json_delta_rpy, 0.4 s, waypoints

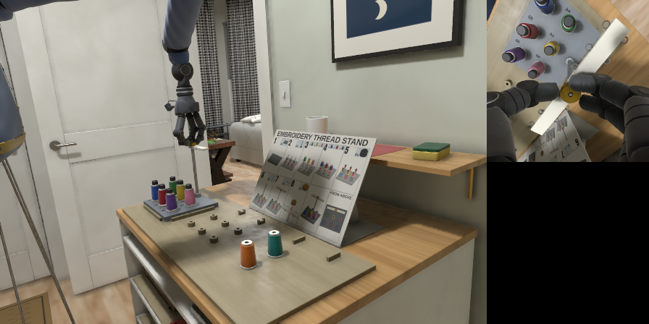R 678 105 235, -1 0 -100, 74 67 -1, 18, tips 0 -23 158, 15 10 155, -15 26 161. Camera 344 -1099 422, 40 89 -21, 90 -42 -8

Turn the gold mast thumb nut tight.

{"arm": {"position": {"x": 5.4, "y": -4.6, "z": 16.6}, "rotation": {"roll": 0.0, "pitch": 0.0, "yaw": -0.5}, "grip": 0.43, "thumb": {"thumb_x": 0.0, "thumb_y": -18.7, "thumb_z": 8.8}, "index": {"index_x": 0.0, "index_y": 39.4, "index_z": 14.3}, "middle": {"middle_x": 0.0, "middle_y": 14.0, "middle_z": 8.6}}}
